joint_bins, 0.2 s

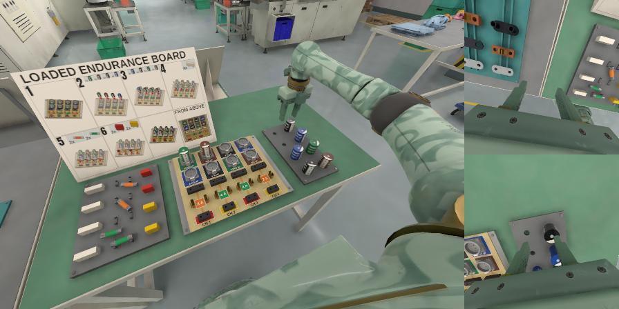R joints 76 50 -61 63 111 -117 47, 567 -447 83, 0 -1 -100, 3 -100 1, 49. L joints 110 80 -99 108 131 -114 66, 415 435 164, 0 0 -100, 1 -100 0, 58. Torso joints 322. Base. Head -23 50. Camera 143 -30 494, 60 -25 -76, -39 -92 0

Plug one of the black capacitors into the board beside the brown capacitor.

126 128 128 125 123 132 124 113 128 128 128 128 128 128 128 134 128 128 128 128 128 128
